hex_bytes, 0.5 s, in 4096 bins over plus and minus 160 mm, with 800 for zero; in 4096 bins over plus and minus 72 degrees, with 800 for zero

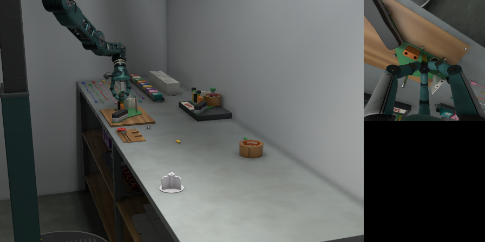R -310 629 2680, 0 100 0, -25 0 97, 19, tips 0 -17 152, 15 9 152, -16 9 152. Base. Camera 1526, 0 27 96, 100 0 0

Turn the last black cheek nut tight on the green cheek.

8007FF8078007FA8B9F8C800800800800800800800800800800800800
